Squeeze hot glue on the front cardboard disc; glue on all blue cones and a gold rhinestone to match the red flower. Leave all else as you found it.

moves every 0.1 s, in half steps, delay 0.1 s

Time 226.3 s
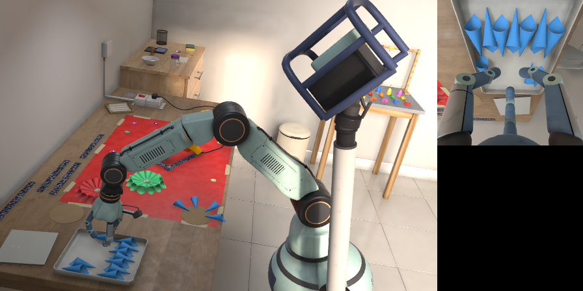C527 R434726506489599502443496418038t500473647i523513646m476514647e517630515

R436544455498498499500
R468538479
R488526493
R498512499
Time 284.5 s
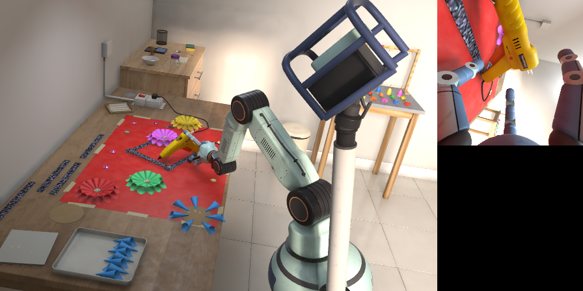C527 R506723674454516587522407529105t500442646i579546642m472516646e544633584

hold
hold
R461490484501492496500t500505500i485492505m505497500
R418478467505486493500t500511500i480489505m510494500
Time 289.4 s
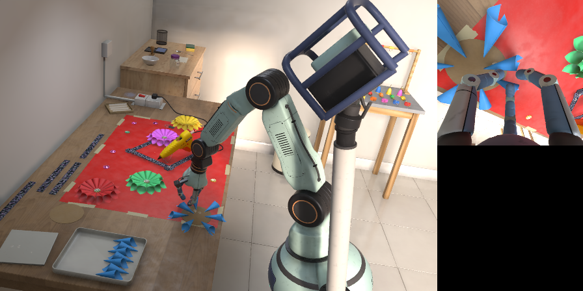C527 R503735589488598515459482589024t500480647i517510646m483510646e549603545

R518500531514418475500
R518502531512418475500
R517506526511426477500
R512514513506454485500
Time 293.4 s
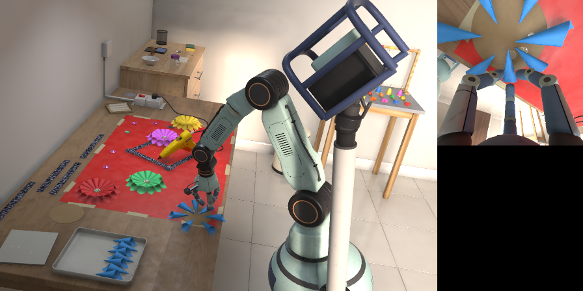C527 R520736585515598514477490597024t500480647i517510646m483510646e549603544

R500490500
R500480500
R500474500
R500472500
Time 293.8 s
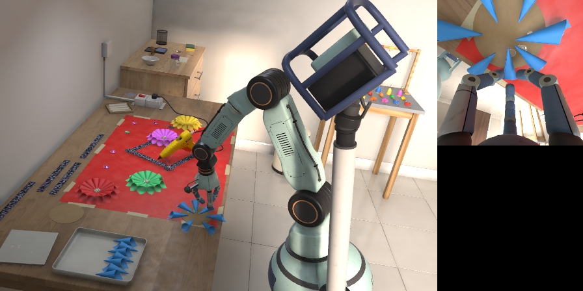C527 R520733585515598514477490597024t500480647i517510646m483510646e551601543

R500482500
hold
hold
Rt500497499i503501500m497502500
Rt500495501i505502501
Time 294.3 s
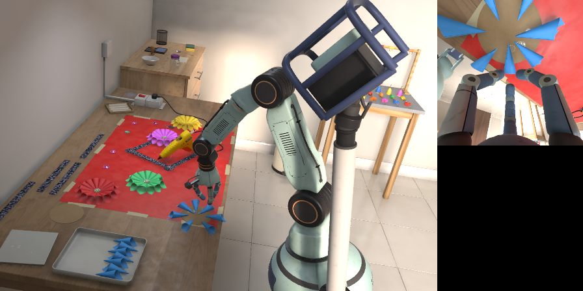C527 R520730585515598514477490597024t500480647i517510646m483510646e552600542

Rt500494501i506503502
Rt500492502i506503502m497502500
Ri506504502m496502500
Rt500494500i506504501
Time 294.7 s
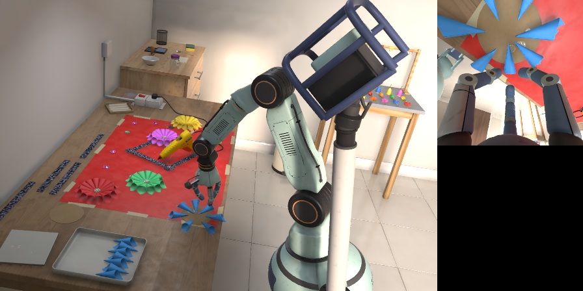C527 R520730585515598514477490597036t500472648i523513648m480512646e552600542

Rt500494500i506504501m496502500
Rt500494500i506504501
Rt500493500i506503501
Rt500493500i506503501
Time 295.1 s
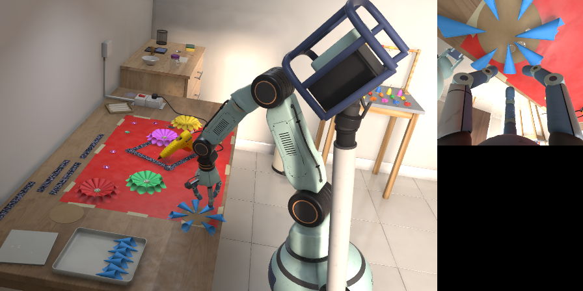C527 R520730585515598514477490597049t500465648i530518649m476514646e552600542

Rt500493500i506503501
Rt500493500i506504501
R500496500t500493500i506504501
R500476500t500493499i506504500
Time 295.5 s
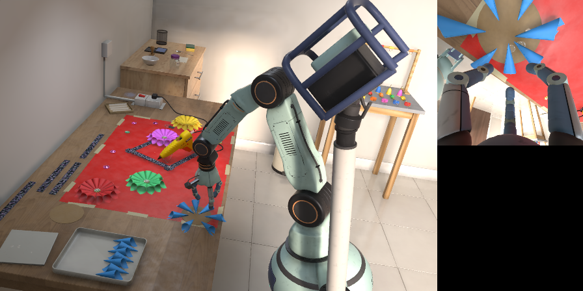C527 R520730585515598514477490597060t500457648i537521650m475514646e553600542

R494456504501500503500t500494499i506504500
R458458531509498516500t500494499i506503500
R419466558519496533500t500493499i506503500
R394464572525496545500i506503500
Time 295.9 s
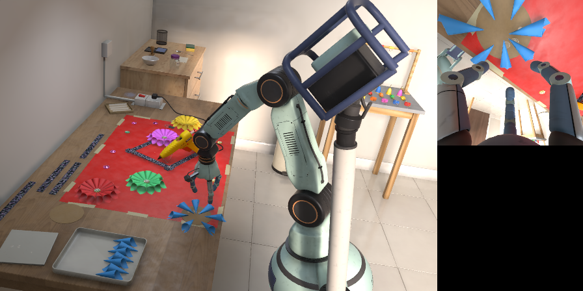C527 R514722590506598519477483596071t500449647i544525651m475514646e556598540

R387458573528494550500t500496500i506504500
R384452576529492552500t500498500i506504499
R389456579527492552500i506504499
R391484586525492551500i507503499
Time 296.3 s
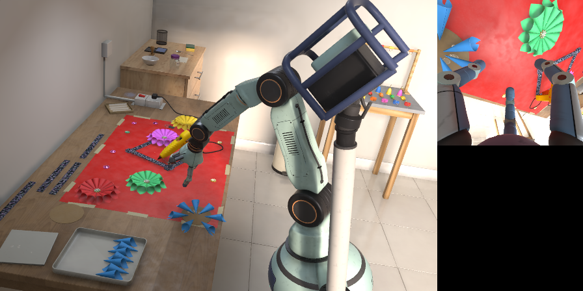C527 R488713607471588537484457589079t500444647i550529650m475514646e555599542

R389508594529490552500i507503499
R397510597536486549500i506503499
R404498600548480543500i506504498
R431484591561476524500i506504498
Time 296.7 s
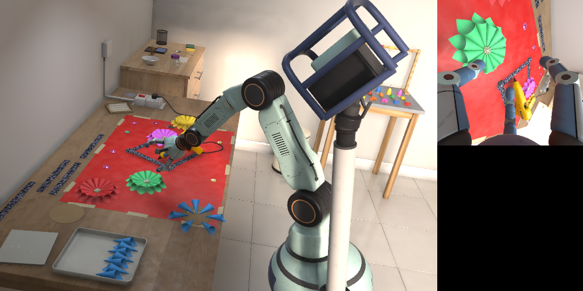C527 R464712628440562551496434575085t500444647i558533649m475514646e543611556

R459478583574478510500i506504498
R497496583571490505500i506504498
R535522589561502503500i506504498
R577542589535512505500i505503498
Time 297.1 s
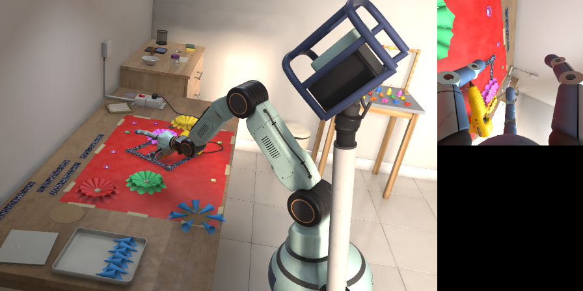C527 R458709647429528565494406534090t500444647i564537647m475514646e536624567

R610548585510520508500i504502499
R625546576498524510500i503502499
R629546571494526510500
R626542561491526512500i503501499
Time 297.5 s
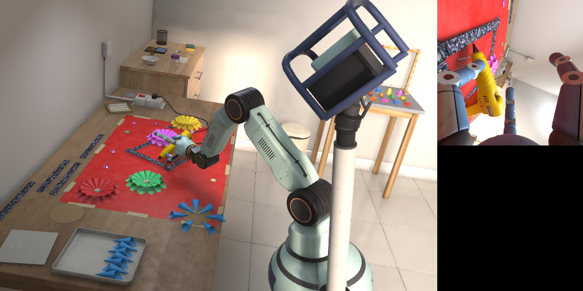C527 R482719665439519577503404526094t500444647i569540646m475514646e540632580

R619536552492524510500
R589526536495516507500
R556518520496510505500i502501500
R527510509497506503500
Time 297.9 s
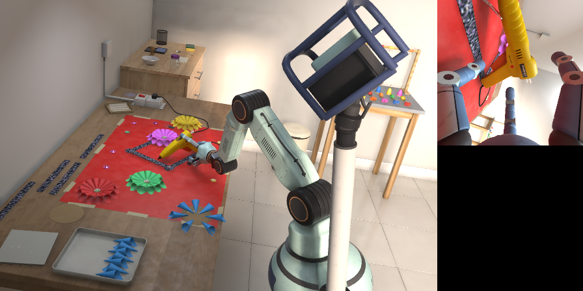C527 R505726675449519584514406530095t500444647i571541645m475514646e546634587

hold
Ri502501499
Ri503502499
hold
Ri504503498
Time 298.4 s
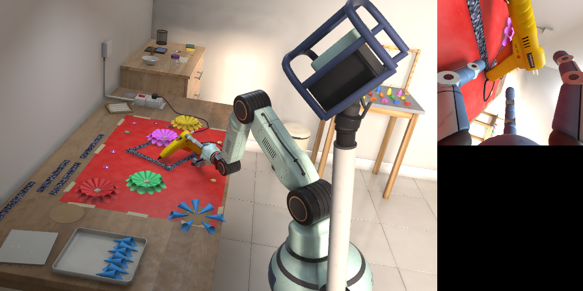C527 R507726676450520585515406531099t500444647i576544644m475514646e546635587

Ri504503498
Ri504503497
Ri504502498
hold
hold
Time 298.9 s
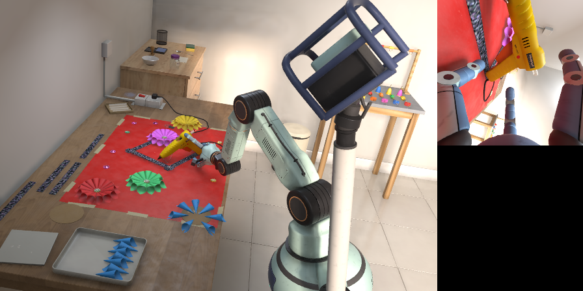C527 R507726676450520585515406531103t500444647i581547641m475514646e546635587

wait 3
R500492500
R500478500
R500446500
R500412500
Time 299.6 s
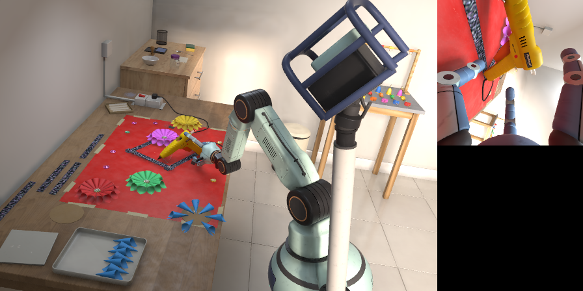C527 R507723676450520585515406531103t500444647i581547641m475514646e547630585

R500388500497502501500
R496374499491506501500
R491372501479512498500
R488372502470516499500
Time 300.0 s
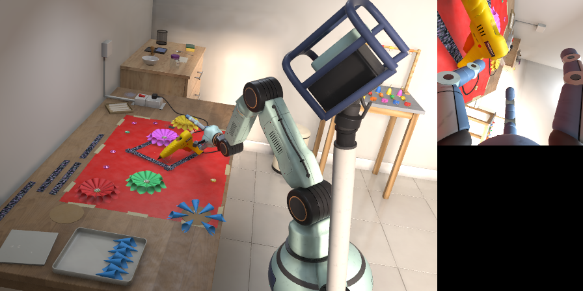C527 R506698676453524585517408535103t500444647i581547641m475514646e554611569

R490406498474516500500
R492440499481512499500
R491454501486510499500
R493456501487508499500
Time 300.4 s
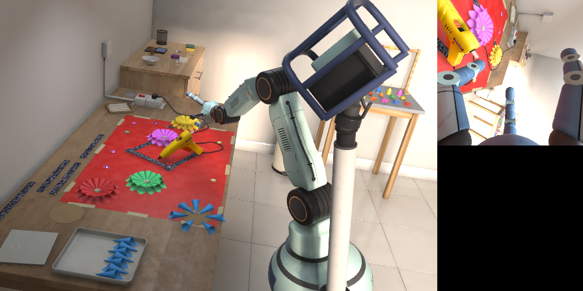C527 R504679676462539584521415548103t500444647i581547641m475514646e559603559

R495454502487510499500
R497458503487510499500
R494466500491506501500
R494474500494502500500
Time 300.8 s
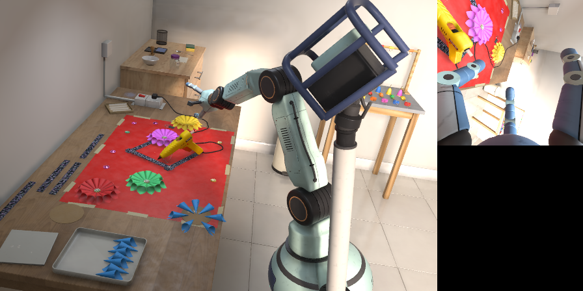C527 R503670676468546583524420554103t500444647i581547641m475514646e560601555

R496484500496502500500
R499492502
hold
hold
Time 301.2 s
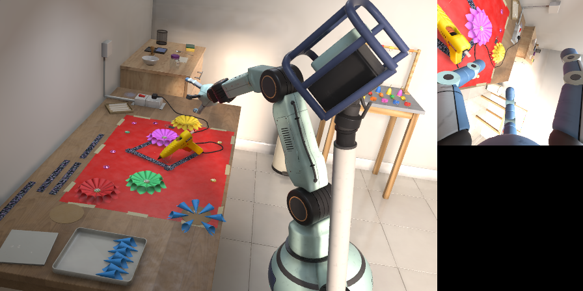C527 R502667676468548582525421556103t500444647i581547641m475514646e560601555

R512510498500502496500
R524524499501504492500
R539538498503504486500
R552550499507504483500
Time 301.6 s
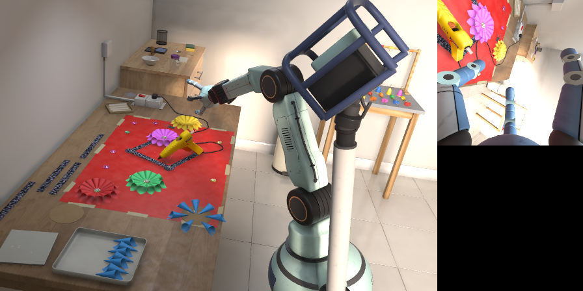C527 R506671676472549583522420555103t500444647i581547641m475514646e560601555

R552552499511502483500
R540548501516496487500
R519542501517490494500
R496540500520484499500
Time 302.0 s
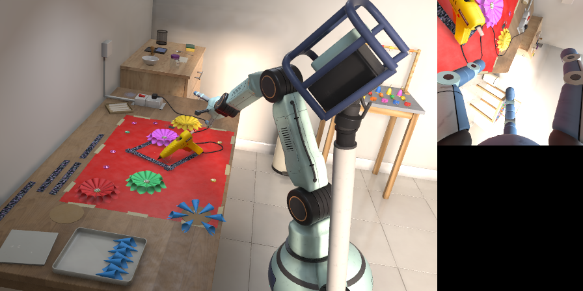C527 R516681676476544587513413547103t500444647i581547641m475514646e560602558

R470552499524474510500
R452566496525466519500
R458592498520472519500
R477616504515482517500
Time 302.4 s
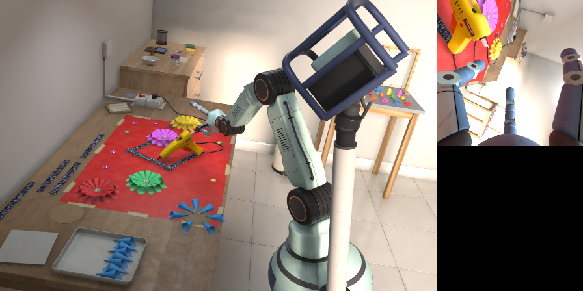C527 R509693675456526586513407534103t500444647i581547641m475514646e554612571

R490634504
R497628501
R501602496501500498500
R505562498
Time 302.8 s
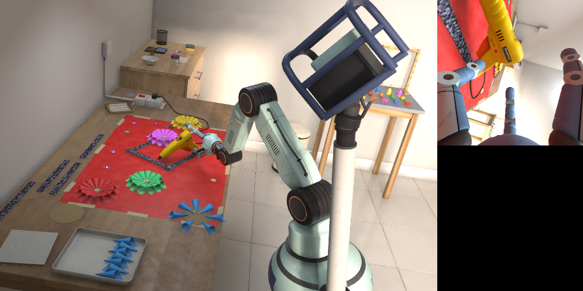C527 R506721676450519585516406531103t500444647i581547641m475514646e547632585

R505530498
hold
hold
hold
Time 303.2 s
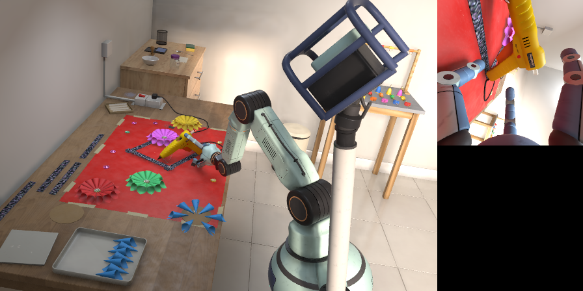C527 R507726675450519585515406531103t500444647i581547641m475514646e546635587

R495500507
R490502515
R480506529500498500500
R472510543499496502500
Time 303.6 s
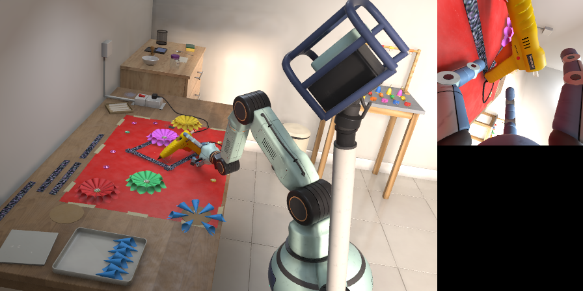C527 R505727679450519584515406531103t500444647i581547641m475514646e546637588

R470508548
R471506546
R481502531
R489502517
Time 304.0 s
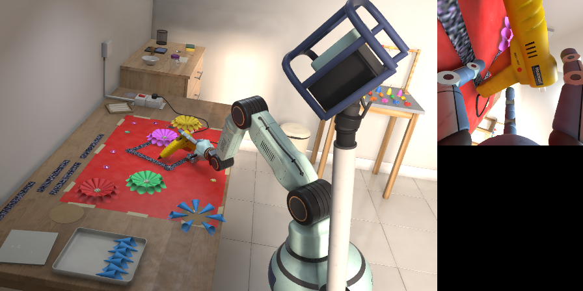C527 R499728688449519584516406531103t500444647i581547641m475514646e545642591

hold
hold
hold
Rt500503500i485492506m504498501
hold
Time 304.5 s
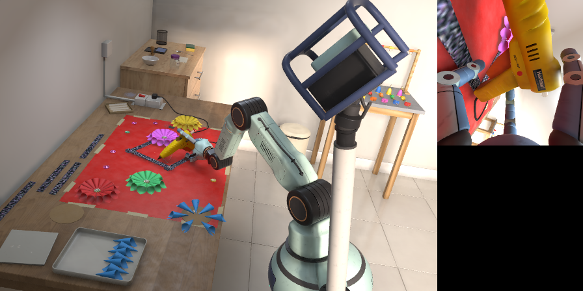C527 R498728689449519584516406531101t500444647i579546642m475514646e545643592

Rm504498500
Ri493496501m505497499
Ri499499501m505497500
Rt500496500i498499501m502499499
Rt500501500i493496503m505497498
Rt500504500i487493504m509494495
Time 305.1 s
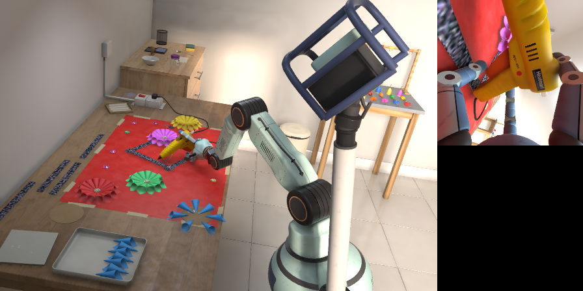C527 R498728689449519584516406531090t500445647i569540646m480512647e545643592

Rt500508499i485491504m511493494
Rt500506500
hold
Rm509494496
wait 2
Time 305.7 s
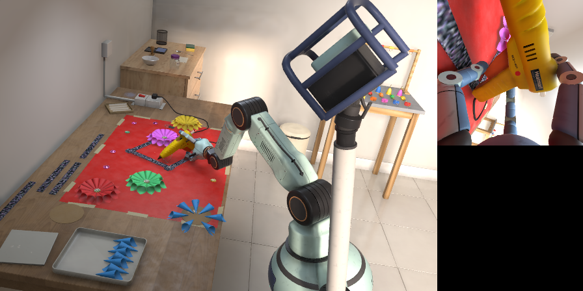C527 R498728689449519584516406531082t500449647i565537647m482511645e545643592

Rm508494496
Ri488494503
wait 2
R501484503
R499458502
R502416494503498499500t500506499i492497502m506494497
R505386476508492497500t500508499i495498501m504495498
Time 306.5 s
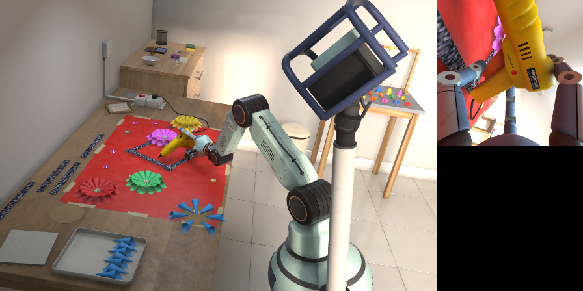C527 R498719689448519584515406530079t500446647i562535648m484510644e547636588

R503382445516478487500
R498400418523464479500
R494424392527452474500
R491452378527448474500m503494499
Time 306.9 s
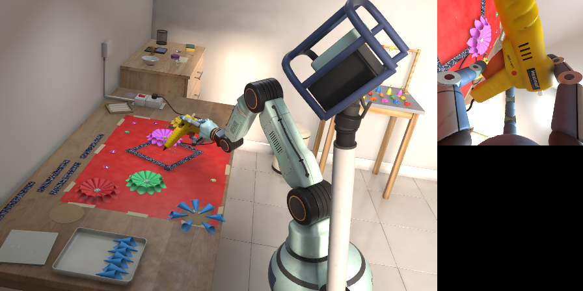C527 R498697671432515571495401516079t500447646i562535648m484510645e554617577

R492470370527446476500
R493482361525444480500
R499492362522446483500i496497501m503494498
R503496363520446487500
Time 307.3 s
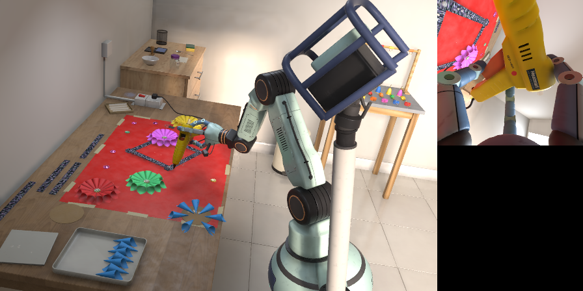C527 R496692641412517543477403492079t500447646i562535648m484509646e560608568

R508498361519446490500
R513496359517448494500t500508500i496497501m502493498
R518492363520450497500
R520492368523450503500
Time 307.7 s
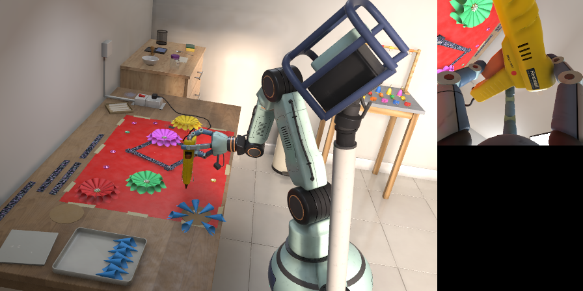C527 R498691610402518511479407469080t500446646i562534648m484508645e563603562

R518508395523456507500
R512526432524468510500
R506540468514484508500i497497501
R502542490
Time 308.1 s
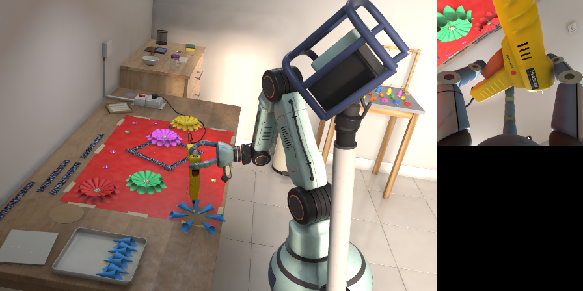C527 R501695594401513491493413451080t500446647i562534648m484508645e562606567

R501528498
R500508500498498499500
hold
hold
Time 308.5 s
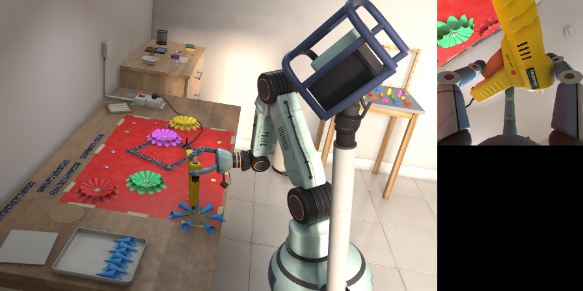C527 R501699593401513490494413452080t500446647i563533648m484508645e561609570

hold
hold
hold
hold
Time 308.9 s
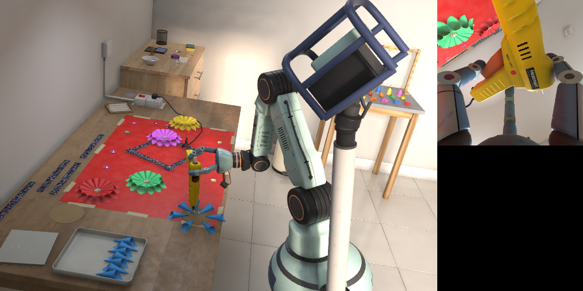C527 R501699593401513490493413452080t500446647i563533648m484508645e561609570

R501504498
R499510497497502501500
R499510497497502503500
R501508496497500503500
R501506498
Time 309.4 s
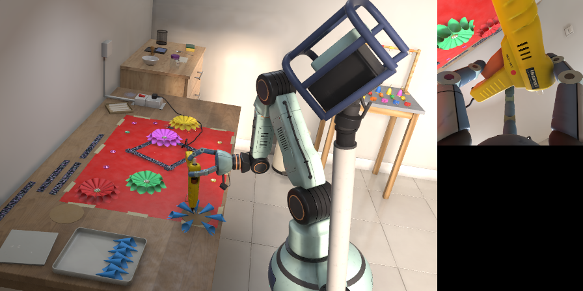C527 R501701593401511491494412453080t500446647i563533648m484508645e559611572

hold
hold
hold
R503498503t500518499i485491503m510489493
R503498508t500529495i469482502m521483484
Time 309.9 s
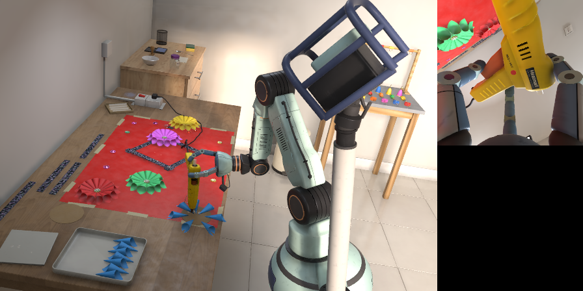C527 R501701593401511490495412454080t500446647i563533648m484508645e559611573

R503500510t500534493i463478500m525481480
R501500509t500535491i461477496m527480479
R501498507i462477496m526483481
R500498504m525484482
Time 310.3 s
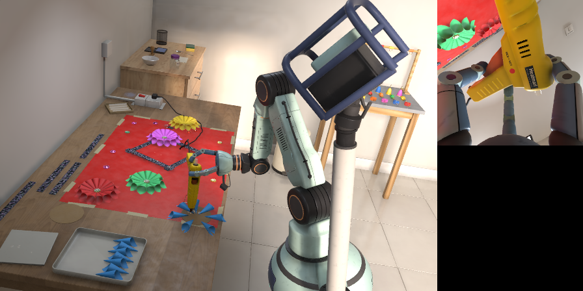C527 R501701595401511490495412453069t500451646i557531649m487503643e560611574

Ri466478496m524486483
R500500500
hold
Ri468477496m522488484
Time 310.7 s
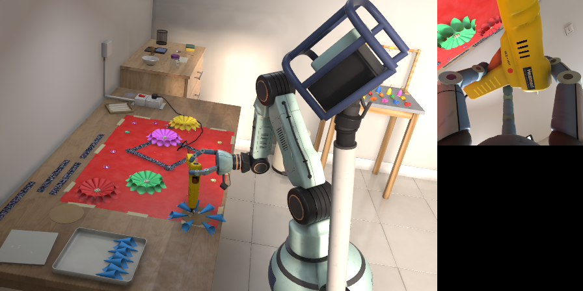C527 R501701595401511490495412453066t500453646i556530648m488501643e560611574

hold
hold
R504500489t500522496i477482500m515491491
R508500480t500517498i484486501m509494495
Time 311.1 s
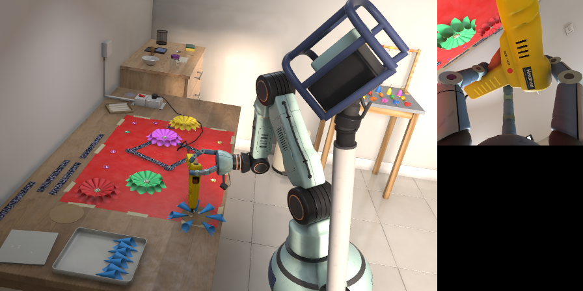C527 R501701595401511490495412453065t500453646i557529648m489502643e560611574

R510498476t500514498i488489501m505496497
R510498476t500512499i490493501m503496498
R507500483t500512498i491495501m502495498
R504500491t500512499i493496501m501494498
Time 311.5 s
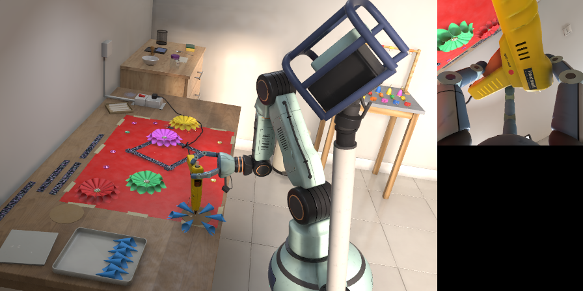C527 R503701590401511491494412454072t500448646i560530647m488506645e560610572

Rt500511499i494496501
Ri495497501m501495498
Rt500510499
Ri496497501
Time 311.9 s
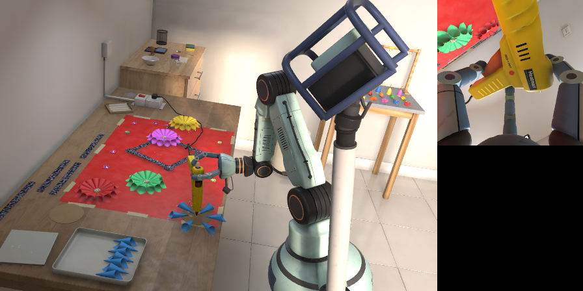C527 R504701589401511490495412454074t500448646i560532647m488507645e560610572

Ri496497501
Rm501494499
hold
Rt500516499i491494502m503491497
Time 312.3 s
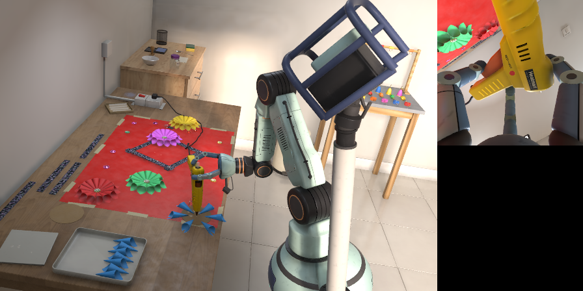C527 R504701589401511490495412454075t500447646i561532647m487508645e560610572

R502498501503504503500t500526496i476485502m514485489
R503498503505506504500t500536492i463478498m523480480
R503498508504504501500t500535491i463477497
R503498510502502501500m522481481
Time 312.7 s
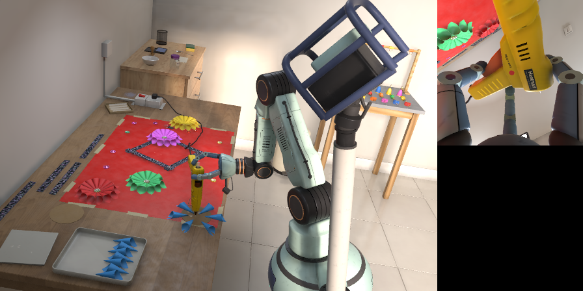C527 R504701590401509493495413452069t500450646i558531648m489505644e560611573

R501498507i466478497
hold
Ri468478497m521485483
hold
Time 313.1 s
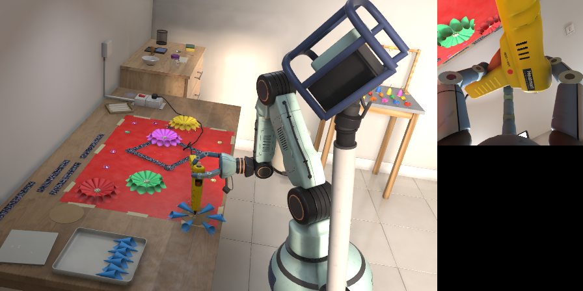C527 R504701591401509494495413451065t500453646i556530647m489502643e560611573

hold
hold
R508500497t500522496i477483500m515490490
R514500493t500517497i485487501m510493494
